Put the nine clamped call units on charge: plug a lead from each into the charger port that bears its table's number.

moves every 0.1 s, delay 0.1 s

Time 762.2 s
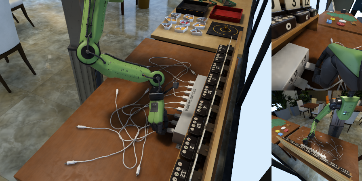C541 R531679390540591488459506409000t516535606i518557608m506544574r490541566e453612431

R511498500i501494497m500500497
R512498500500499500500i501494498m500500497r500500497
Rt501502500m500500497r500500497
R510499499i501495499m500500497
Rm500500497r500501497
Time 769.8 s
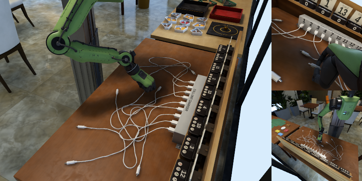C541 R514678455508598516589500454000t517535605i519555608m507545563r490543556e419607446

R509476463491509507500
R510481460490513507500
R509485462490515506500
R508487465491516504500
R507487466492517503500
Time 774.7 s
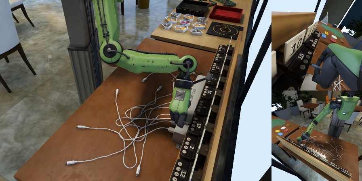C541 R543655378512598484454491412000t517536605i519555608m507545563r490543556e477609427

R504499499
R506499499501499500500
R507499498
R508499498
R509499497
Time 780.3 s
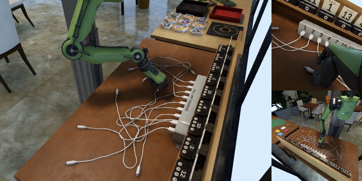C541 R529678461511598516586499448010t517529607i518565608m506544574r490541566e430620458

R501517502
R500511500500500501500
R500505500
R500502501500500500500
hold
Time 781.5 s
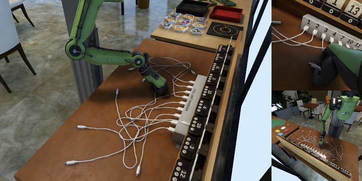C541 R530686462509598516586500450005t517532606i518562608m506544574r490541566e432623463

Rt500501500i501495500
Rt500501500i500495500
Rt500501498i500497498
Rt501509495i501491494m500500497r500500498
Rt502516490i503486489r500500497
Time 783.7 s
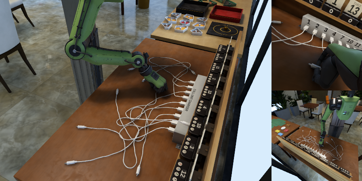C541 R530686462509598516586500450000t517536605i519555607m506545563r490543556e432623463

R500481500500500499500
R500469499499500498500
R500461495499501497500
R500458486497501498500
R500460475494501500500
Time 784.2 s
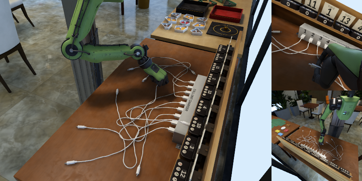C541 R530672461512598515586497449000t517536605i519555607m506545563r490543556e430620457

R499470463490503504500
R498480454489507507500
R497487451489511508500
R496490453489513508500
R496492455490515507500
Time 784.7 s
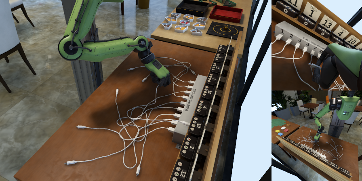C541 R528660441505600499581495442000t517536605i519555607m506545563r490543556e435607433

R496492456491516506500
R495493458491517504500
R495492460492517503500
R495492462493518502500
R495493464493518501500
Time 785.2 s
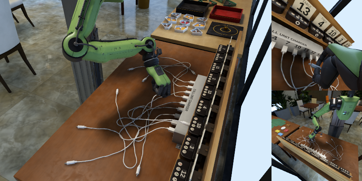C541 R525656417492598483560491420000t517536605i519555607m506545563r490543556e442600423

R495494465494518500500
R495494465494518499500
R495494466494518498500
R495494467494518497500
R495494469494518497500
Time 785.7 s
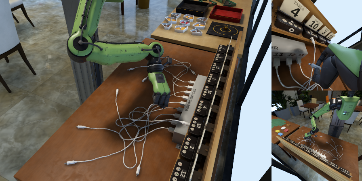C541 R522654399487596476530481407000t517536605i519555607m506545563r490543556e448598420

R495495469494518496500
R496495469495518495500
R496495469495517494500
R496496470495517494500
R495496470495517494500
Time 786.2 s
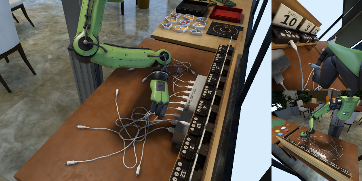C541 R520652383487595472497471404000t517536605i519555607m506545563r490543556e454598418

R496496470495517492500
R498496469494516491500
R500498468495515490500
R503500469496514489500
R509505473498511488500
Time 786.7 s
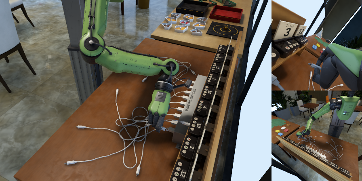C541 R519651368491594467468466412000t517536605i519555607m506545563r490543556e460598418

R514508477500507487500
R517509484502503490500
R516508490503500494500
R510504495
hold
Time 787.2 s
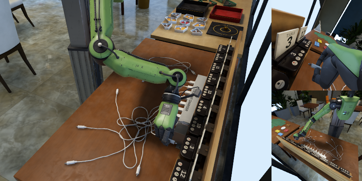C541 R527655357504595469452474416000t517536605i519555607m506545563r490543556e469601420

hold
hold
R503500499500499500500
R507501497501499499500
R508501497501499499500
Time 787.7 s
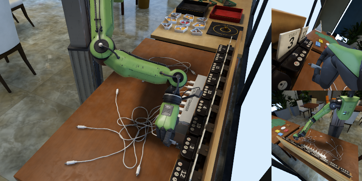C541 R528655356505595470453476415000t517536605i519555607m506545563r490543556e470601420

R506500497501500499500t504518490
R505500498501500500500
R505500498501500500500
R505500498501500499500
R505499498
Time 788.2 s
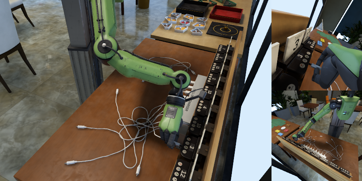C541 R531655355506596472453478415000t518536606i519555607m506545563r490543556e473602420

hold
hold
R503500500500499500500
hold
hold
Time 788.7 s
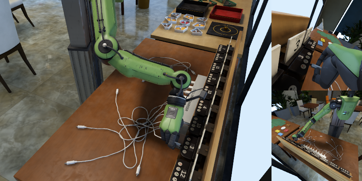C541 R532655355507596472453479414000t517536605i519556607m506545563r490543556e474602420

R504500499501500500500
R506500498
R508500498501499499500
R509500498501499499500
R510500498501499499500
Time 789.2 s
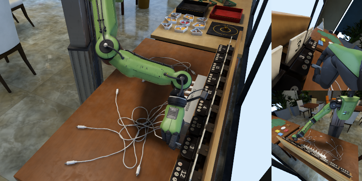C541 R533656354508596473453480414000t516536605i519556607m506545563r490543556e475602421

R511499498501499499500
R508500499
Rt504516490i504483488
hold
hold
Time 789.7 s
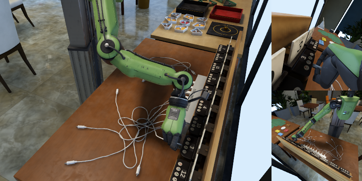C541 R534656354508596474453481414000t516537605i519556607m506545563r490543556e477602421

R506499501t502508496i502491495
R505499501t500500501i500499500
R504499501t500498500i500501500
Rt501496501i500501500
R501498501500500501500t501495500i500501499
R499495501499500501500t500497500i500500499
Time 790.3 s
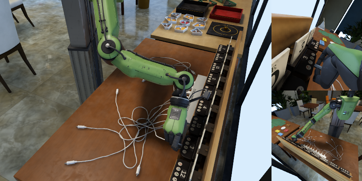C541 R535656354509596474453481414002t516535605i518561609m506545563r490543556e477602421

R497488502498501502500
R494482503497502503500i500500499
R487478504496505504500t501500501i500502500m500499504r500499504
R480478505495510504500t501499501m500499506r500499505
R474486503496514503500m500500507r500499505
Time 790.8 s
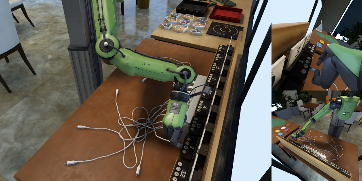C541 R532649355504595470451476416006t516532605i518561608m506544563r490542557e474600419

R471497499497518503500m500500506r500499505
R470505496498519502500m500500505r500499505
R470509496497519501500m500500504
R469513496497519500500
R470518496496519498500
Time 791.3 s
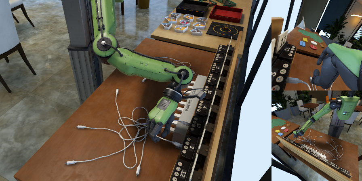C541 R519647354492594466432470433007t517531606i518563608m506544572r490541565e473599418

R473526496496518496500
R477535497496517493500
R484540499495514490500
R491540501495510489500
R496534502497505491500
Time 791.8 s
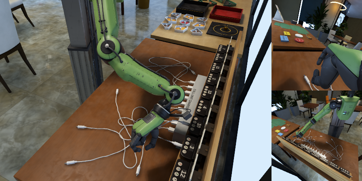C541 R504663352489592462411474463007t517531606i518563608m506544574r490541566e476603422

R499525501499501494500
R500513500500500497500
hold
hold
hold
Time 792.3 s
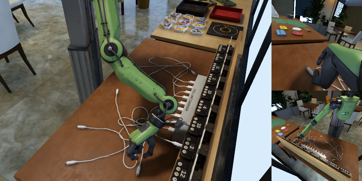C541 R503674353496592461407482468007t517531606i518563608m506544574r490541566e478606425

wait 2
R498504495502502500500t500495501i499505500
R497508492505505499500
R497510491507505498500t500496500
R497510492506504497500
R496510493505502496500
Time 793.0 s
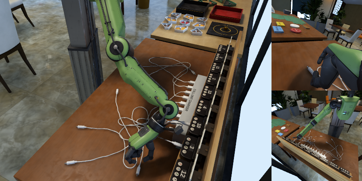C541 R503677350496594467405485472014t517527607i517568608m506544574r490541566e486604425

R496510494505500495500
R497511495504499494500
R498512497503498494500
R499513500501497495500
R500512501500497496500
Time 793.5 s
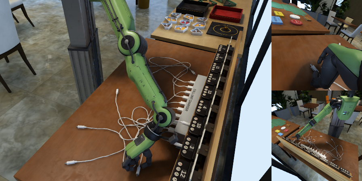C541 R501683347504597474404497471014t517527606i517568608m506544574r490541566e497597424

R500507501499498498500
R500502500
hold
hold
Rt501505500i501495500
hold
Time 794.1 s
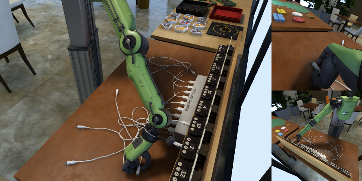C541 R501686348508596474405500468014t517527606i517568608m506544574r490541566e498597424

Ri500495500
Rt500502500i501495500
Ri501495500
Rt500501500i501495500
Rt500503500i500495500
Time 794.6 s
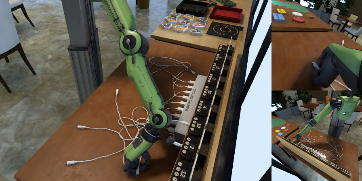C541 R501686348508596474405500468006t518532606i518561608m506544574r490541566e498597424

Rt500502498i500497498
Rt501510495i502491494m500500498r500500498
Rt502516490i503485489m500500497r500500497
Rt502516491i503486490m500500497
Rt502517491i502484490m500500497r500500497
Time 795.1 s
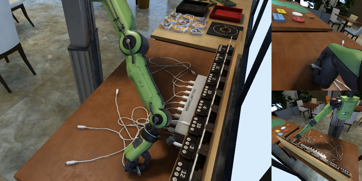C541 R501686348508596474405500468000t517535605i520556607m507544572r490541564e498597424

Ri503483490m500500497r500500497
Rm500500497
Ri503483489m500500497r500501497
hold
Rt503517490m500500497r500501497
